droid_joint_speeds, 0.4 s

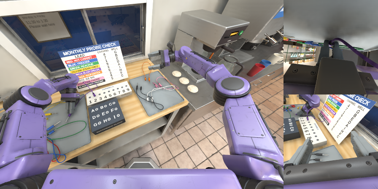R joints 98 19 62 39 33 -80 91, 696 -56 230, 9 96 -28, 95 0 30, 94. L joints 99 33 20 46 11 -139 41, 436 476 22, -80 2 -60, -3 -100 0, 12. Torso joints 826. Base. Head 0 52. Camera 125 0 595, 62 0 -78, 0 -100 0

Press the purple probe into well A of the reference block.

[0.00, 0.00, 0.00, 0.01, 0.00, 0.00, 0.00, 0.00, 0.04, 0.01, -0.01, 0.03, 0.01, -0.01, 0.01, 1.00, 0.000, 0.000, 0.000, 0.000, 0.00, 0.00]
